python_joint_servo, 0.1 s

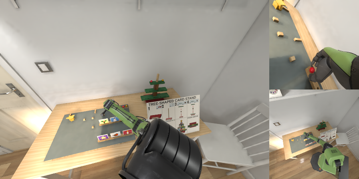R joints 17 27 78 -58 13, 573 -444 41, 0 -31 -95, 95 -30 10, 33, tips 15 23 124, 24 71 126, 6 71 125, -10 40 66. Torso joints 732. Base. Head -60 39. Camera 93 -75 719, 39 -68 -63, -87 -50 0
arm.servo_j([0.298, 0.475, 1.362, -1.012, 0.232])
arm.gripper.move(0.033)
arm.move_thumb(0.015, 0.023, 0.124)
arm.move_index(0.024, 0.071, 0.126)
arm.move_middle(0.006, 0.071, 0.125)
arm.move_ring(-0.010, 0.040, 0.066)
torso.move(0.732)
base.move(0.000, 0.000, 0.000)
head.move(-1.053, 0.677)

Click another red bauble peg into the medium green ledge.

arm.servo_j([0.298, 0.476, 1.345, -0.994, 0.232])
arm.move_index(0.024, 0.070, 0.125)
head.move(-1.051, 0.677)
